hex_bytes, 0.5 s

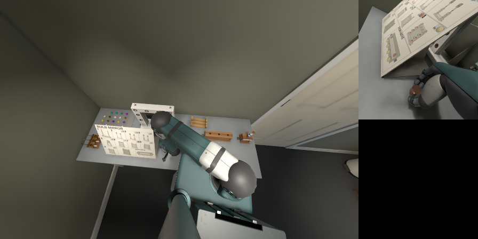R -139 1011 251, -12 99 -10, -64 0 77, 29, tips 15 25 124, 21 69 125, 4 68 126. Base. Head 12 62. Camera 1028, 0 88 47, 100 0 0

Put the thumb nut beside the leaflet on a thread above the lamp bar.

800800800800800800EC480381B8018007AC8018007BE7FC800800800800800
